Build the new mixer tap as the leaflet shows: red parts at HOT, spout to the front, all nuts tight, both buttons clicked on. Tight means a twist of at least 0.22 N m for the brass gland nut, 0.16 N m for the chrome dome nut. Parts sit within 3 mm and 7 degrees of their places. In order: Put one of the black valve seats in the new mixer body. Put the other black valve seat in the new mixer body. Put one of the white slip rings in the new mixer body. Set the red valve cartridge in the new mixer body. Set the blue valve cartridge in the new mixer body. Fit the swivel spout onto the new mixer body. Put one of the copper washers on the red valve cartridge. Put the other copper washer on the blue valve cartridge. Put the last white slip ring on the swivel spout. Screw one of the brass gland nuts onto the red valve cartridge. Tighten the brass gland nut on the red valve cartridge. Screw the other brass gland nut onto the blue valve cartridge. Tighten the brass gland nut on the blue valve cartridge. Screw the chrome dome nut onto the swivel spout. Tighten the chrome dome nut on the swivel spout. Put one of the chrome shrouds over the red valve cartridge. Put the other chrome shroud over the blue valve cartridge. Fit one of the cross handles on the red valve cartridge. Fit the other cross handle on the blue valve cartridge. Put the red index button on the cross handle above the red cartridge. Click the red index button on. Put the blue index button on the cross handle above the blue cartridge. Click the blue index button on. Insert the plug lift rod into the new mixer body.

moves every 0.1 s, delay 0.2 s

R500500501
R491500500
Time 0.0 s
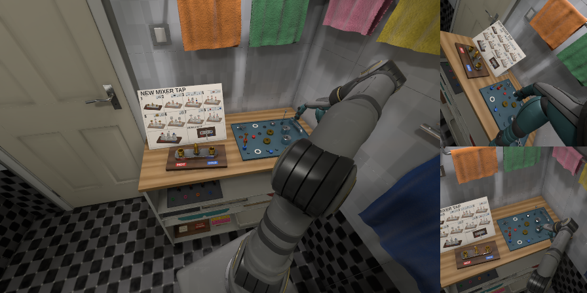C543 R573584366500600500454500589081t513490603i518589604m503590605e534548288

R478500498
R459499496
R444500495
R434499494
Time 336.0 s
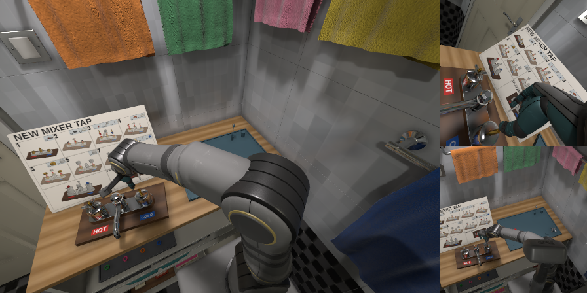C543 R435616334499600500426499567020t513516604i513562605m505536562e524546280

R580511534500515499500
R580511534500516499500
R580510533500516499500
R580509533500516499500
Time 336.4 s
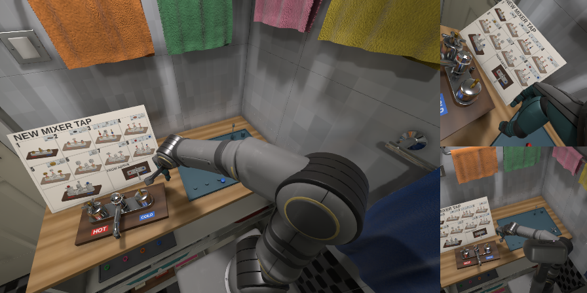C543 R461620345499600500438499578020t513516604i513562605m505536562e539547279

R580509533500515499500e526508490
R580510534500515499500
R580510534500515500500
R580510534500516500500
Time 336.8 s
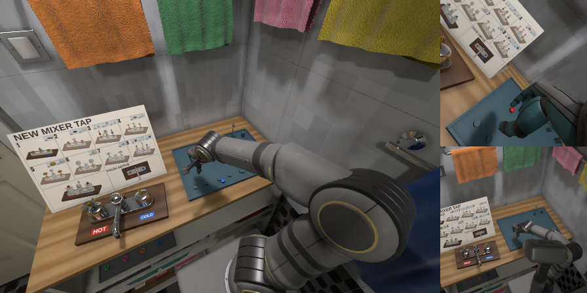C543 R483622355499600500451499587020t513516604i513562605m505536562e546549276

R580509534500516499500
R580510534500516499500e508504507
R580510535500515499500e510505512
R579510535500515499500e512507516
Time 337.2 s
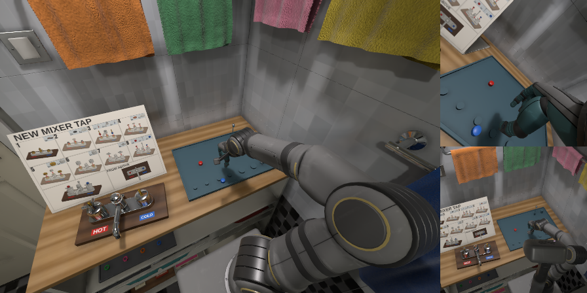C543 R512626367499600500468500595020t513516604i513562605m505536562e552551276

R576510534500515499500e512508520
R571511532500514499500
R559514529500511499500
R546517525501508499500
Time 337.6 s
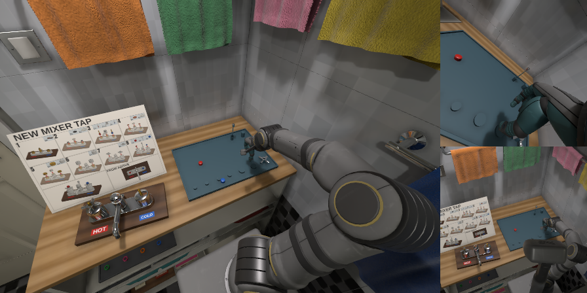C543 R537629377499600500484500599020t513516604i513562605m505536562e556554281

R529517520
R516515515501503499500
R507510509
hold
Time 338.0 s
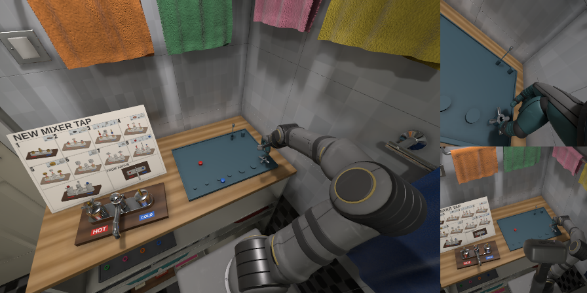C543 R550634384499600500493500600020t513516604i513562605m505536562e560557286

hold
hold
hold
hold
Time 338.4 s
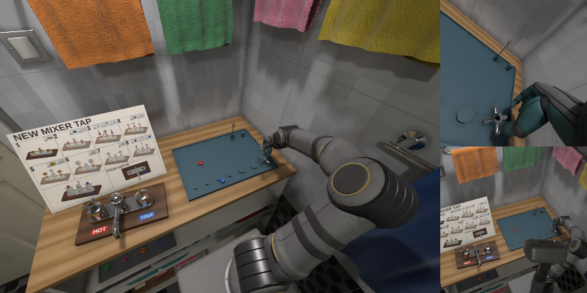C543 R552637387499600500494500600020t513516604i513562605m505536562e561558289

hold
R498500500
hold
hold
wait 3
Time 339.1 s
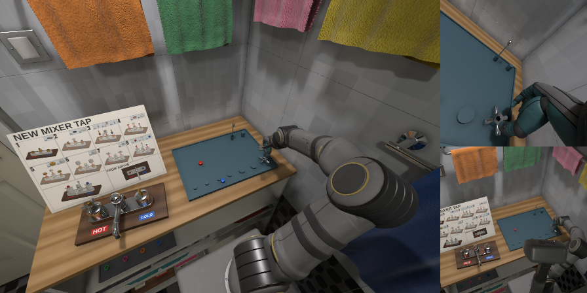C543 R552637386500600500494500600020t513516604i513562605m505536562e560558289

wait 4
R500508501500498500500
R500516501500496500500
R500524500
R500526500
R500523500
R500517500
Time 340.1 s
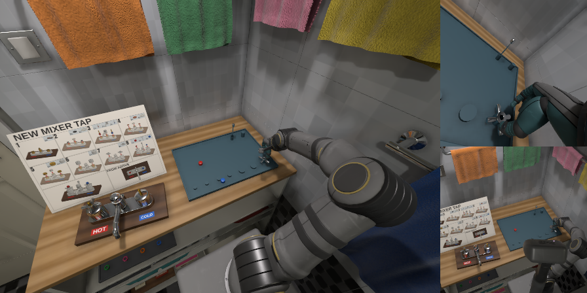C543 R552641387499600500491500600020t513516604i513562605m505536562e562560291

hold
R500504501
hold
hold
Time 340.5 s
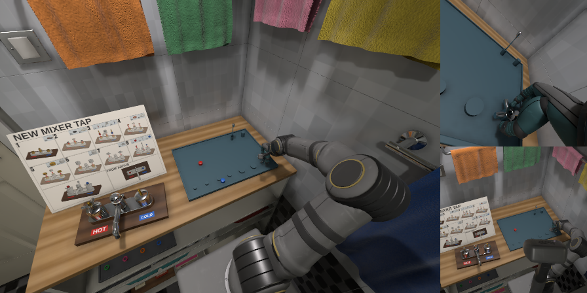C543 R552647386499600500490500600020t513516604i513562605m505536562e563561293

R500500500
hold
Rt500505500i500496500
hold
Ri500495500
Rt500504500i500495500
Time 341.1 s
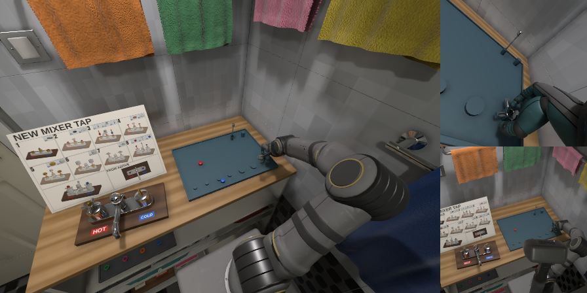C543 R552647386499600500490500600019t513517604i513561605m505536562e563561293

hold
Rt500503500i500495500
Rt500504500i500495500
Rt500499500i500499500
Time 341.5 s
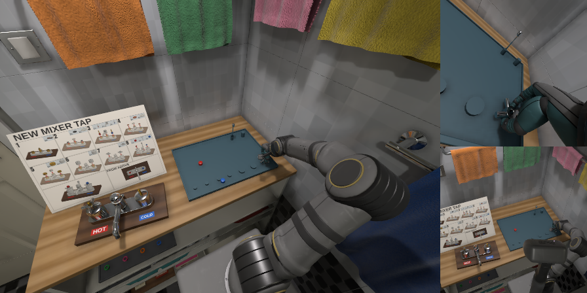C543 R552647386499600500490500600011t513523604i513555605m505536562e563561293

Rt500504499i501496499
Rt500508498i501492497m500500498
Rt501511497i502490497m500500497
Ri501491497
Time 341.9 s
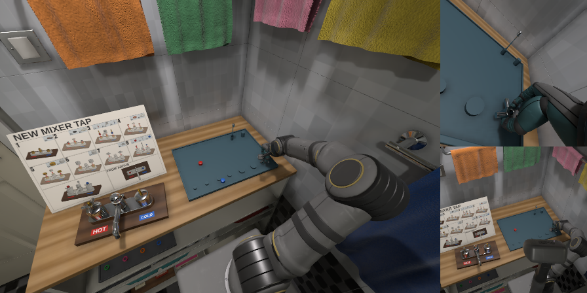C543 R552647386500600500490500600010t513523604i513554605m505536562e563561293

Rt501511497i501490497m500500497
hold
Rm500500497
hold
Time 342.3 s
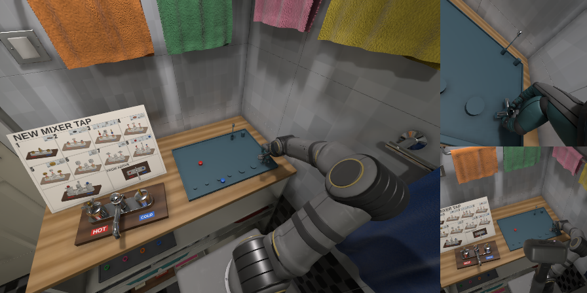C543 R552647386499600500490500600008t513524604i513553605m506537557e563561293

hold
R495485499500497500500m500500498
R488472495500494500500
R469464486500489500500
R449466475500486500500m500501498
